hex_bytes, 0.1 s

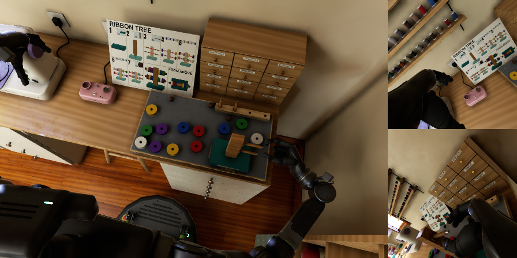R 259 846 279, -97 1 25, 25 6 97, 28, tips 15 25 125, 24 69 126, 7 69 126, -10 40 66, -21 39 59. L -452 591 448, 0 100 0, -24 0 -97, 96, tips 15 12 123, 24 -105 124, 6 -106 125, -10 -40 66, -22 -39 60. Base. Camera 1059, 0 92 39, 100 0 0

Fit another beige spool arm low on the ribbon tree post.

8038518948357FA7FFB5580080080080080080080080080080080080080080080080080080080080080000080080080080080080080080080080080080080080080080C7C97CA
